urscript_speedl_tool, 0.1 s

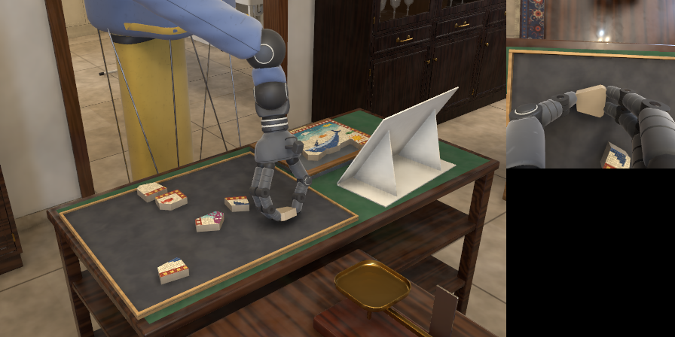R 58 665 1091, 10 94 -33, -84 -9 -53, 44, tips 0 -34 176, 15 33 178, -15 33 178. Camera 710, -1 46 89, 100 2 0

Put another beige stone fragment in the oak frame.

speedl(in_tool([-0.021, -0.006, -0.021, -0.25, 0.60, 0.13]), a=5)
rq_move(205)
set_thumb([0.000, 0.000, 0.000])
set_index([0.000, 0.000, 0.000])
set_middle([0.000, 0.000, 0.000])
